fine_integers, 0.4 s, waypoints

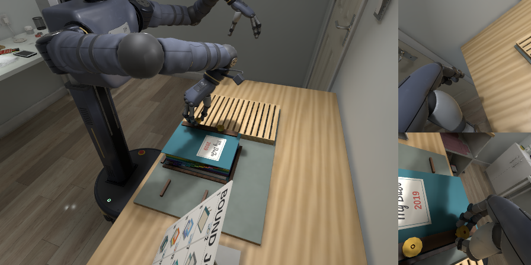R 444 -139 105, -1 -1 -100, -70 -71 2, 14, tips 13 33 123, 24 61 124, 5 62 125, -10 43 56, -22 42 51. L 513 325 249, 0 0 -100, -100 0 0, 96, tips 15 12 123, 21 -106 124, 4 -106 125, -12 -107 122, -28 -104 102. Base. Camera 634 -723 578, -23 72 -65, 96 29 -2
44383,-13879,10486,28946,-11799,-136,1417,1311,3252,12339,2449,6104,12437,547,6235,12473,-990,4302,5615,-2192,4202,5082,51260,32543,24936,22220,-22208,12,9600,1511,1204,12307,2108,-10568,12423,401,-10621,12529,-1250,-10690,12154,-2809,-10439,10221,0,0,0

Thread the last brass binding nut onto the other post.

44457,-14003,11930,28954,-11816,-162,49,1871,5757,11334,2153,4837,11953,598,4779,11818,-1001,4325,5609,-2150,4179,5122,51369,32499,24915,22215,-22207,-2,9600,1511,1204,12307,2108,-10568,12423,401,-10621,12530,-1250,-10690,12154,-2809,-10439,10221,3,1,0
